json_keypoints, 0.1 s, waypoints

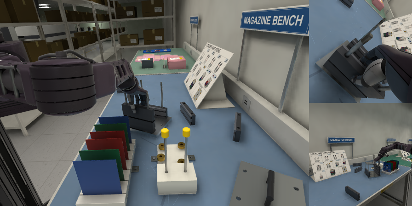R 436 -171 101, -1 -4 -100, 77 63 -3, 18, tips 13 23 105, 18 54 105, 3 54 105, -10 51 103, -23 50 92. Base. Camera 209 -750 415, 42 80 -43, 87 -49 -6
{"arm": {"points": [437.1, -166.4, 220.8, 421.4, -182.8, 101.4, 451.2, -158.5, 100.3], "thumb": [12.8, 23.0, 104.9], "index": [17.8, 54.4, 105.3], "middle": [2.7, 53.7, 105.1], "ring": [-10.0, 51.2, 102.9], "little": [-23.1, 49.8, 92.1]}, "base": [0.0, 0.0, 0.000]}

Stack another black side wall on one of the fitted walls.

{"arm": {"points": [437.4, -166.5, 214.4, 422.7, -182.1, 94.9, 450.7, -159.3, 94.0], "thumb": [12.8, 22.0, 104.9], "index": [17.8, 53.4, 105.3], "middle": [2.9, 53.5, 104.9], "ring": [-10.0, 50.1, 102.8], "little": [-23.1, 49.5, 92.0]}, "base": [0.3, -0.2, 0.000]}
